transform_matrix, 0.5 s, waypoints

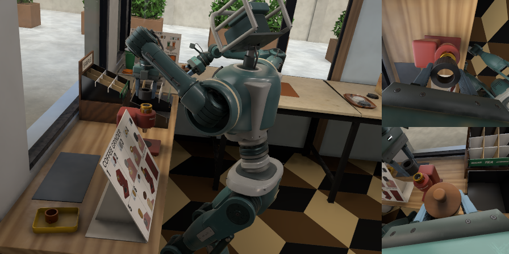R 431 -243 306, 54 54 -64, 70 -71 0, 57. L 466 -22 268, 0 0 -100, -95 -33 0, 59. Base. Camera -373 1207 794, 40 -82 -41, -87 -48 11
right matrix: 0.456 0.704 0.545 0.431 0.455 -0.710 0.537 -0.243 0.765 0.003 -0.644 0.306; gripper: 0.057
left matrix: 0.326 -0.945 0.003 0.466 -0.945 -0.326 -0.005 -0.022 0.006 -0.002 -1.000 0.268; gripper: 0.059
base: 0.000 0.000 0.000

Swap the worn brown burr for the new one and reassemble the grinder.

right matrix: 0.455 0.704 0.545 0.431 0.455 -0.710 0.537 -0.244 0.765 0.003 -0.644 0.306; gripper: 0.042
left matrix: 0.332 -0.943 0.006 0.462 -0.943 -0.332 -0.010 -0.029 0.011 -0.002 -1.000 0.247; gripper: 0.045
